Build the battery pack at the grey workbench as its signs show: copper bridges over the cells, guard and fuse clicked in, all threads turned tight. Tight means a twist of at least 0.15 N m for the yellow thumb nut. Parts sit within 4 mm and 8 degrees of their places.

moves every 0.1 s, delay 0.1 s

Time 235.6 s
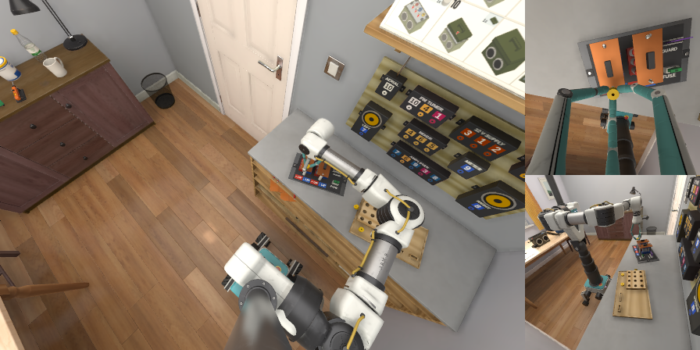C567 R553738361502600501548500412018t500486699i514509699m486509699e599661282

R499504501499500501500
R499505501
R499505500
R499505500
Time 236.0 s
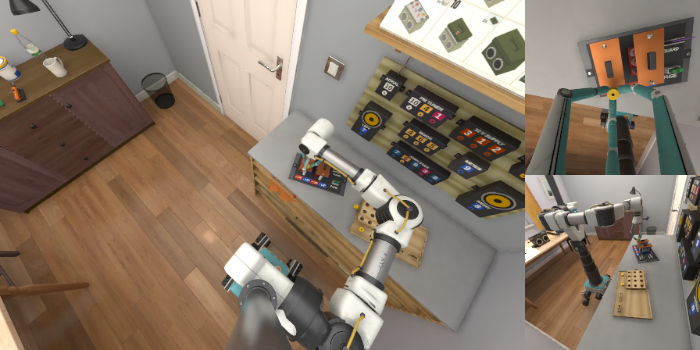C567 R553739362501600501548500412018t500486699i514509699m486509699e598662282

R499505500
Rt500509498m513491495
hold
hold
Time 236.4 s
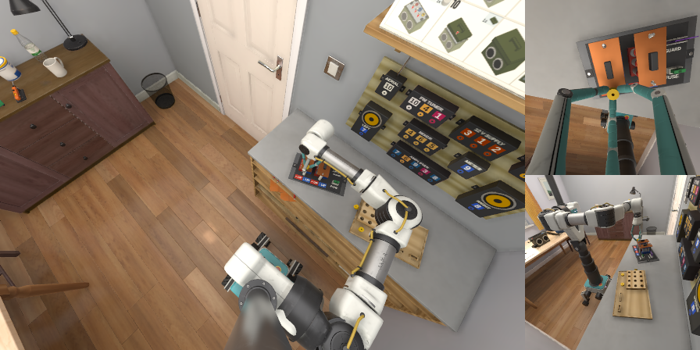C567 R553741362501600500548500412018t500486699i514508699m486508699e598663282

R499504500
R499507500
R499508500
R499508500499504500500
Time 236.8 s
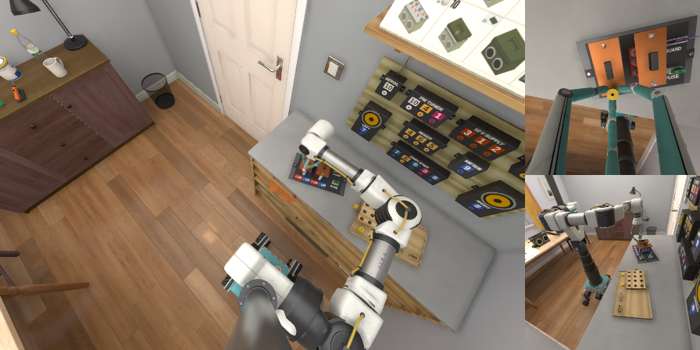C567 R553742362501600500548500412018t500486700i514508699m486508699e598664282

R499503501500524500500
R499501501500548500500e498502501
R499501501500567500500
R499501500500576500500
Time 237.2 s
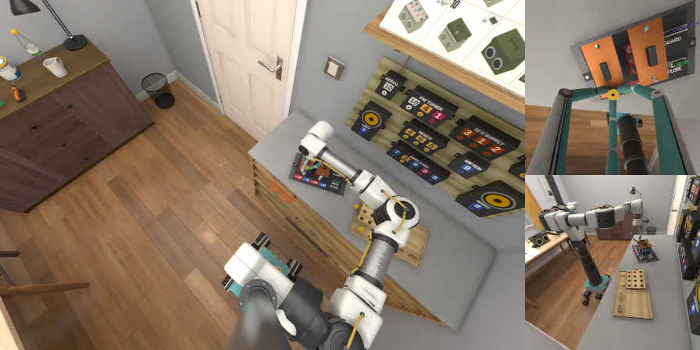C567 R553743362501600500521500402018t500486700i514509699m486509699e598664283

R499500500500580500500
R500500500500581500500e500504500
R500500500500582500500t500510497i487491495m511489495
R500500499500582500500
